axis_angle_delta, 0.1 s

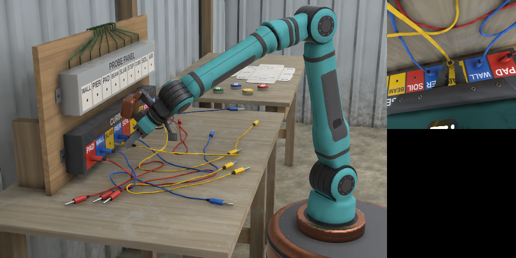R 788 258 77, 68 -19 -71, 27 96 0, 14. Camera 594 1914 637, -1 -95 -30, -100 1 -1

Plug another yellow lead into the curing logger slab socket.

position: 0.2 0.0 0.0; gripper: 0.7
